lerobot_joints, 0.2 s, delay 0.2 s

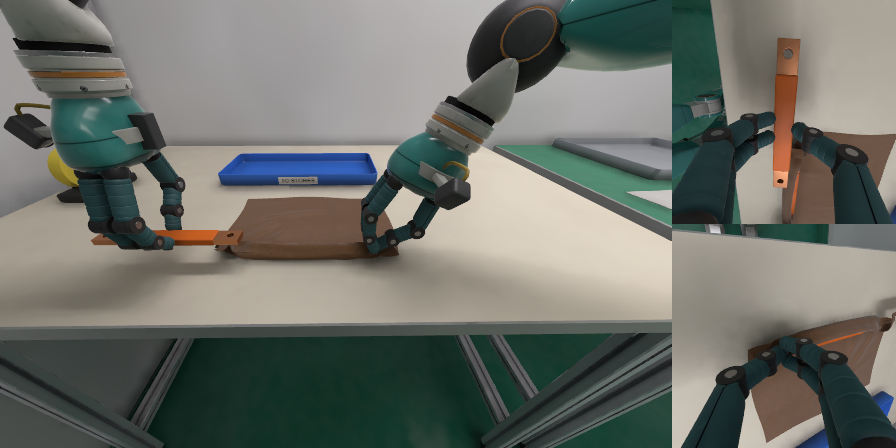R joints 80 55 -78 106 88 -54 -24, 444 -59 28, 1 41 -91, 1 91 41, 0, tips 0 -5 146, 12 3 147, -12 4 147. L joints 72 65 -62 116 -101 87 66, 421 215 61, 1 2 -100, 100 1 1, 17, tips 0 17 145, 12 -17 147, -12 -17 146. Torso joints 461. Base. Head 0 34. Camera 195 0 225, 83 0 -56, 0 -100 0
{"right_j1.pos": 80.4, "right_j2.pos": 54.6, "right_j3.pos": -77.9, "right_j4.pos": 105.5, "right_j5.pos": 87.7, "right_j6.pos": -54.3, "right_j7.pos": -24.0, "right_grip.pos": 0, "right_thumb_x.pos": 0.0, "right_thumb_y.pos": -5.4, "right_thumb_z.pos": 146.0, "right_index_x.pos": 11.5, "right_index_y.pos": 3.3, "right_index_z.pos": 147.1, "right_middle_x.pos": -11.5, "right_middle_y.pos": 4.0, "right_middle_z.pos": 146.7, "left_j1.pos": 72.1, "left_j2.pos": 65.3, "left_j3.pos": -62.3, "left_j4.pos": 115.8, "left_j5.pos": -100.9, "left_j6.pos": 87.1, "left_j7.pos": 65.9, "left_grip.pos": 13, "left_thumb_x.pos": 0.0, "left_thumb_y.pos": 16.8, "left_thumb_z.pos": 145.1, "left_index_x.pos": 11.5, "left_index_y.pos": -16.9, "left_index_z.pos": 146.7, "left_middle_x.pos": -11.5, "left_middle_y.pos": -17.1, "left_middle_z.pos": 146.0, "t1.pos": 460.5, "forward.pos": 0.0, "left.pos": 0.0, "turn_left.pos": 0.0, "pan.pos": 0.0, "tilt.pos": 34.4}

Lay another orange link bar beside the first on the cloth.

{"right_j1.pos": 80.3, "right_j2.pos": 54.6, "right_j3.pos": -77.9, "right_j4.pos": 105.6, "right_j5.pos": 87.7, "right_j6.pos": -54.3, "right_j7.pos": -24.0, "right_grip.pos": 0, "right_thumb_x.pos": 0.0, "right_thumb_y.pos": 17.7, "right_thumb_z.pos": 132.3, "right_index_x.pos": 11.5, "right_index_y.pos": -15.5, "right_index_z.pos": 137.3, "right_middle_x.pos": -11.5, "right_middle_y.pos": -13.3, "right_middle_z.pos": 137.9, "left_j1.pos": 77.7, "left_j2.pos": 52.3, "left_j3.pos": -65.3, "left_j4.pos": 113.6, "left_j5.pos": -102.4, "left_j6.pos": 90.4, "left_j7.pos": 76.2, "left_grip.pos": 1, "left_thumb_x.pos": 0.0, "left_thumb_y.pos": 1.8, "left_thumb_z.pos": 139.1, "left_index_x.pos": 11.5, "left_index_y.pos": -4.3, "left_index_z.pos": 142.4, "left_middle_x.pos": -11.5, "left_middle_y.pos": -5.5, "left_middle_z.pos": 142.0, "t1.pos": 460.5, "forward.pos": 0.0, "left.pos": 0.0, "turn_left.pos": 0.0, "pan.pos": 0.1, "tilt.pos": 34.3}
